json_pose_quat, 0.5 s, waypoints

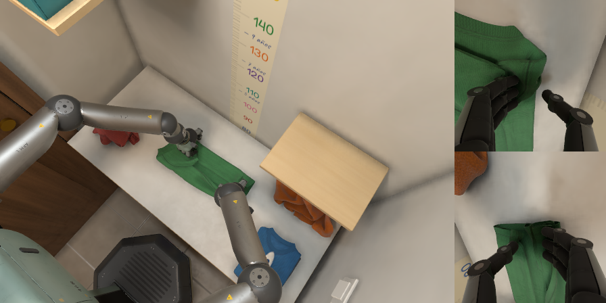R 615 -167 32, 33 0 -94, -94 0 -33, 39, tips 0 -29 145, 23 27 146, 0 28 147, -23 28 146. L 671 104 39, 30 -1 -95, 95 -1 30, 40, tips 0 29 145, 23 -28 146, 0 -28 147, -23 -28 147. Base. Camera 382 -284 1176, 28 21 -94, 61 -79 1
{"right": {"position": [0.615, -0.167, 0.032], "rotation": [0.121, -0.697, 0.697, -0.118], "gripper": 0.039, "thumb": [0.000, -0.029, 0.145], "index": [0.023, 0.027, 0.146], "middle": [0.000, 0.028, 0.147], "ring": [-0.023, 0.028, 0.146]}, "left": {"position": [0.671, 0.104, 0.039], "rotation": [0.112, 0.704, 0.693, 0.104], "gripper": 0.040, "thumb": [0.000, 0.029, 0.145], "index": [0.023, -0.028, 0.146], "middle": [0.000, -0.028, 0.147], "ring": [-0.023, -0.028, 0.147]}, "base": [0.000, 0.000, 0.000]}

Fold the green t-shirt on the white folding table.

{"right": {"position": [0.616, -0.154, 0.082], "rotation": [0.148, -0.692, 0.692, -0.143], "gripper": 0.040, "thumb": [0.000, -0.030, 0.145], "index": [0.023, 0.028, 0.147]}, "left": {"position": [0.677, 0.114, 0.093], "rotation": [0.122, 0.685, 0.708, 0.119], "middle": [0.000, -0.027, 0.147], "ring": [-0.023, -0.028, 0.146]}}
